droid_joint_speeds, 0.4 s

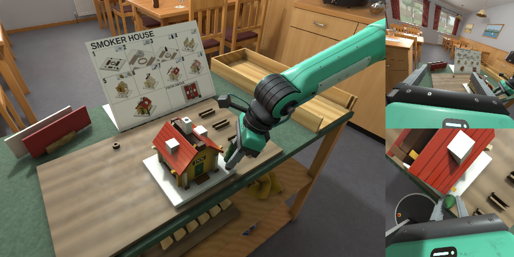R joints 103 69 -121 133 -111 54 33, 462 -262 67, 28 22 -93, 59 -80 -1, 29. L joints 21 72 -18 143 32 -30 -127, 513 218 318, 82 -57 -7, -57 -82 8, 110. Torso joints 580. Base. Camera 254 121 525, 51 -57 -64, -75 -67 -1

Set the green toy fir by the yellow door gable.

[-0.06, -0.01, -0.01, -0.02, -0.06, -0.03, 0.02, 0.78, 0.00, 0.00, 0.00, 0.00, 0.00, 0.00, 0.00, 0.00, 0.000, 0.000, 0.000, 0.000]
